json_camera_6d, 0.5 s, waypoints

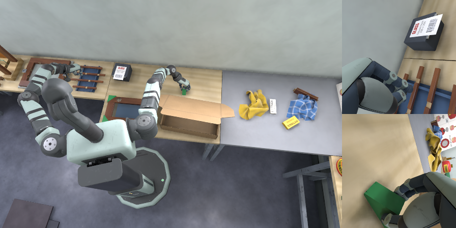R 100 -180 1557, 1 68 74, 100 6 -7, 22, tips 13 21 104, 19 55 105, 5 55 104, -9 34 52. L -620 -271 1456, 4 38 93, -62 74 -27, 0, tips 12 -42 98, 21 -41 105, 3 -38 104, -8 -35 51. Base. Camera 1397, -4 -38 -92
{"right": {"position": [0.100, -0.180, 1.557], "rotation": [0.087, -0.735, 0.673, 0.996, 0.057, -0.066], "gripper": 0.022, "thumb": [0.013, 0.021, 0.104], "index": [0.019, 0.055, 0.105], "middle": [0.005, 0.055, 0.104], "ring": [-0.009, 0.034, 0.052]}, "left": {"position": [-0.620, -0.271, 1.456], "rotation": [0.782, 0.563, -0.266, -0.622, 0.736, -0.269], "gripper": 0.000, "thumb": [0.012, -0.042, 0.098], "index": [0.021, -0.041, 0.105], "middle": [0.003, -0.038, 0.104], "ring": [-0.008, -0.035, 0.051]}, "base": [0.000, 0.000, 0.000]}

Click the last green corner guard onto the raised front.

{"right": {"position": [0.100, -0.180, 1.557], "rotation": [0.087, -0.735, 0.673, 0.996, 0.057, -0.067], "gripper": 0.008, "thumb": [0.015, 0.042, 0.097], "index": [0.018, 0.044, 0.101], "middle": [0.004, 0.045, 0.101], "ring": [-0.009, 0.035, 0.049]}, "left": {"position": [-0.620, -0.271, 1.456], "rotation": [0.782, 0.564, -0.266, -0.622, 0.736, -0.269], "gripper": 0.000, "thumb": [0.006, -0.038, 0.100], "index": [0.022, -0.041, 0.105], "middle": [0.002, -0.038, 0.104], "ring": [-0.008, -0.035, 0.051]}, "base": [0.000, 0.000, 0.000]}
